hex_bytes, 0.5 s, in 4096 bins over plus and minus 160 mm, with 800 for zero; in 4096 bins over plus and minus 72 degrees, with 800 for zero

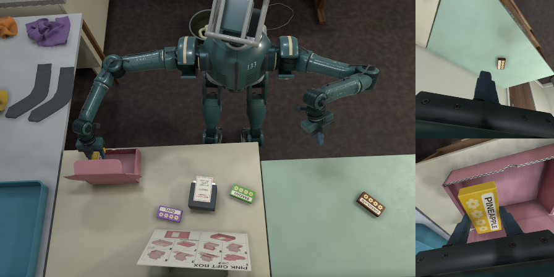R -597 1398 465, 0 94 -35, 100 1 1, 55. L 368 1172 442, 26 87 -43, 86 0 52, 0. Base. Camera 1512, -5 93 37, 100 5 0

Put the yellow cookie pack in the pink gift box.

865827B3A7F97FF7F1850800800800800800800FF8800800800
